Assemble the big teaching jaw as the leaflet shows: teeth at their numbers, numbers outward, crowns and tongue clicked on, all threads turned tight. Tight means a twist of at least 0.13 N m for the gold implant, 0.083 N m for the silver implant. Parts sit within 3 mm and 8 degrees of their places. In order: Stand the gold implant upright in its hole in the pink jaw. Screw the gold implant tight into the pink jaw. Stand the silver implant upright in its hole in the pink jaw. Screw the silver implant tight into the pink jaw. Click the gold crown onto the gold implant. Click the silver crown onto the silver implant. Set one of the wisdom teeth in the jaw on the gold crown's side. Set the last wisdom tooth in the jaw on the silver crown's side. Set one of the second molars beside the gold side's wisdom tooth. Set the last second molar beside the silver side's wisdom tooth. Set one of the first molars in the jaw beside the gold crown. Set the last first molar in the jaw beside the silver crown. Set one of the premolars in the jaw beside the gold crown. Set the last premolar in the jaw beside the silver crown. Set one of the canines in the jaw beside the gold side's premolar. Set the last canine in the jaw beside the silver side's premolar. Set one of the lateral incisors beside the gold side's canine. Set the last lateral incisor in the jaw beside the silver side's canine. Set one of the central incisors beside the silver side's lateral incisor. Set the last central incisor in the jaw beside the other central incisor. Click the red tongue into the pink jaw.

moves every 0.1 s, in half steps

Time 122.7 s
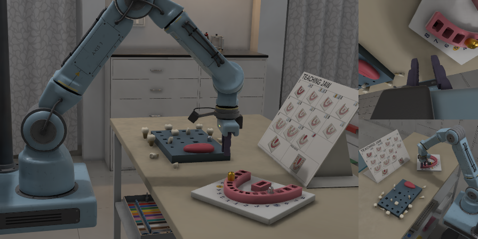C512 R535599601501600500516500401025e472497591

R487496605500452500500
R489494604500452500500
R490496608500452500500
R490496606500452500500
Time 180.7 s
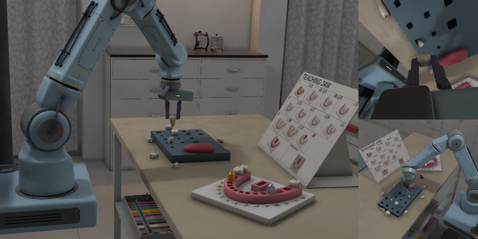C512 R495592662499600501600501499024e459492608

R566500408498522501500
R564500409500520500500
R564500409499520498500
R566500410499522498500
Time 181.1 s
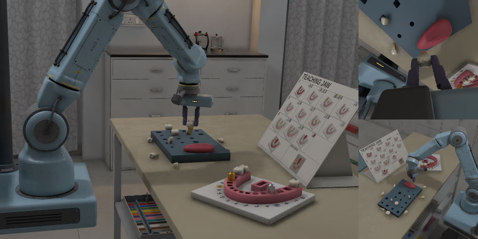C512 R510592642499600500598501483024e461491599

R566500410500522500500
R566500408500522500500
R564500409500522500500
R564500409499520498500
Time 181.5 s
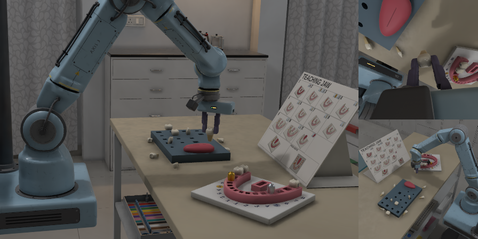C512 R525592622499600500594501466024e466493592

R564500409499520498500
R566500408500522500500
R564500409500522500500
R566500408499522498500
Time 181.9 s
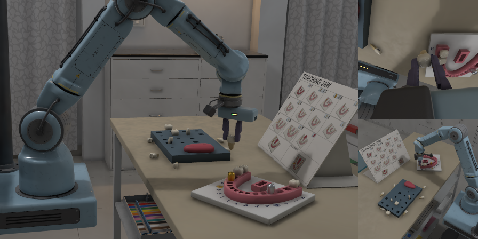C512 R539592602499600500588501452024e473497584

R566500408499522498500
R567500409500522500500
R564500409500522500500
R563502410499522498500
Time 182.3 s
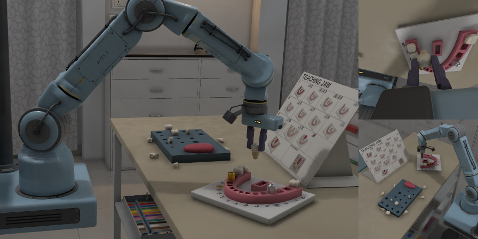C512 R554592582499600500578501438024e482504577

R561504411499520498500
R558514420500518500500
R551524430502518499500
R537532448502514499500
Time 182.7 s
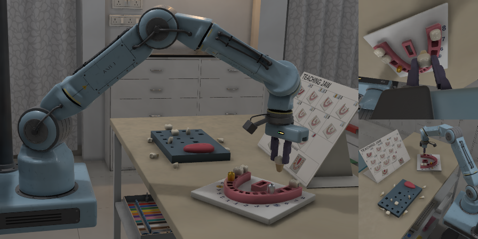C512 R567595565499600501568501427024e491514570

R524532467499508498500
R513526481499504498500
R506516492
R502506499
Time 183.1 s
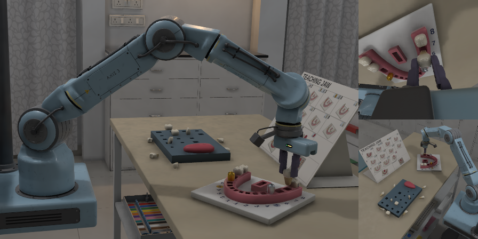C512 R570600560500600500565500424024e495519567

hold
hold
R500500500
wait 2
R499502498
R499506498
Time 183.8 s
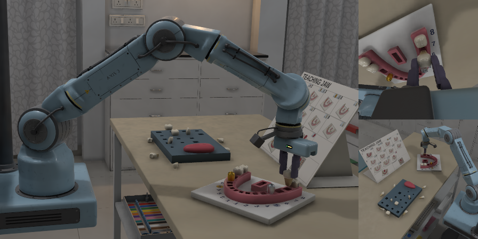C512 R570601560500600500565500424024e495519567

R499510498503500500500
R499510498
R499510498
R500508500
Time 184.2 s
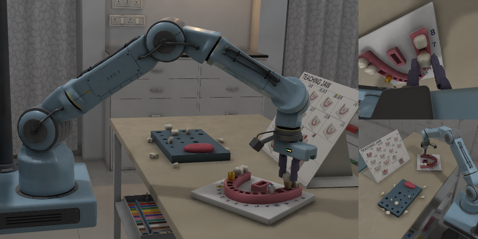C512 R570603559500600502565501424024e495520567

R500510500
R500510500
R500508500
R500508500
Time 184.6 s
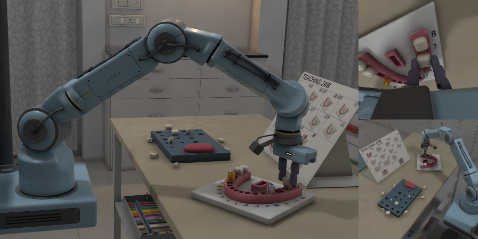C512 R570605559500600502565501424024e496521566

R500510500
R500510500
R500510500
R500510500
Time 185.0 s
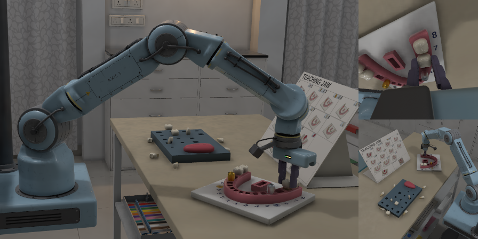C512 R570607560500600502565501424024e496521566

R500508500
hold
hold
hold
R498500501500500500510
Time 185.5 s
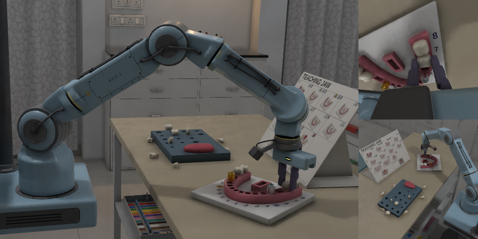C512 R570608560500600502565501424024e497522566

R498500501500500500507
hold
hold
hold
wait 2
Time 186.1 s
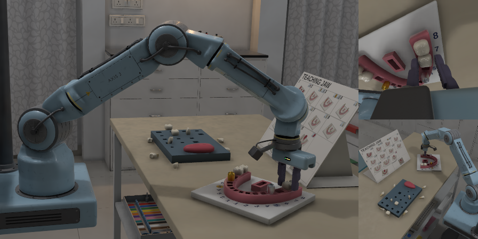C512 R570608560500600502565501424031e497522566

R498492501
R498484504500498500500
R492476512500496500500
R485472526500494500500
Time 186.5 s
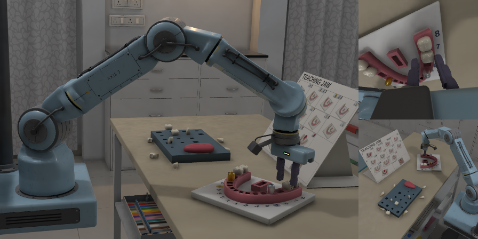C512 R569604561500600502567501426031e495520567

R475474548500488500500
R463478568500482500500
R452486585500478500500
R448492594500476500500
